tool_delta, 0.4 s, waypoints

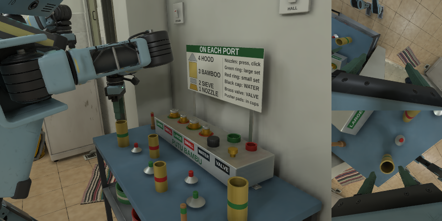R -210 321 1012, 0 100 0, -5 0 -100, 64. L -450 117 1198, 0 100 1, -66 -1 75, 110. Base. Camera 463, -2 30 95, 100 7 0

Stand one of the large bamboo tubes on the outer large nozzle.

R500501561500500500500 L500500500 B500500500
